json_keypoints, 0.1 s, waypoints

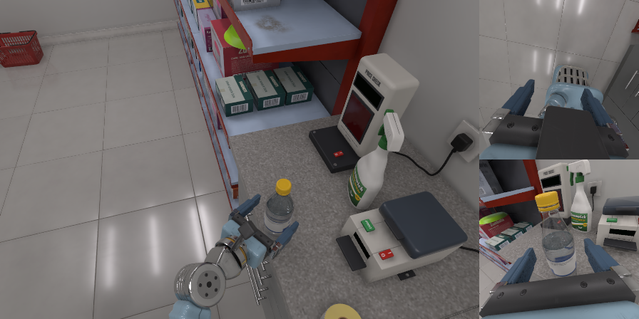R 241 -541 995, 53 -82 -23, -84 -54 0, 94. L 424 203 948, 0 0 -100, 0 -100 0, 94. Camera -39 -393 1552, 62 -16 -76, -26 -96 -1
{"right": {"points": [176.8, -443.3, 1022.4, 288.3, -510.4, 995.5, 192.7, -572.4, 995.2]}, "left": {"points": [424.6, 202.6, 1068.1, 424.4, 145.6, 948.0, 424.4, 259.6, 948.1]}}

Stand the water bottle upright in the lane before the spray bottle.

{"right": {"points": [193.2, -463.3, 1009.2, 297.7, -535.3, 982.0, 214.2, -588.4, 981.7]}, "left": {"points": [424.3, 202.7, 1068.2, 424.2, 145.7, 948.2, 424.2, 259.7, 948.2]}}
